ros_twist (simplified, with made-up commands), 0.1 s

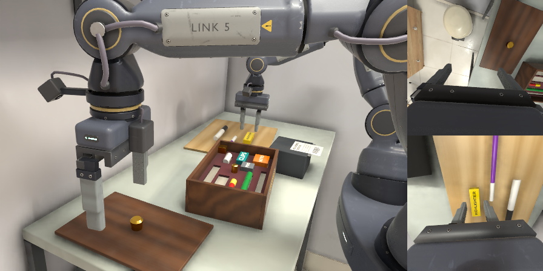R 461 -337 66, 0 -1 -100, 100 -4 0, 39. L 562 378 177, 0 0 -100, 0 -100 0, 110. Base. Camera 361 717 416, 23 -91 -35, -96 -26 5

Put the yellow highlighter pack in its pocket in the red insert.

right_twist: {linear: {x: 0.001, y: 0.006, z: -0.048}, angular: {x: 0.04, y: -0.01, z: 0.00}}
right_gripper: {position: 0.039}
left_twist: {linear: {x: 0.000, y: 0.000, z: 0.000}, angular: {x: 0.00, y: 0.00, z: 0.00}}
left_gripper: {position: 0.110}
cmd_vel: {linear: {x: 0.000, y: 0.000}, angular: {z: 0.00}}
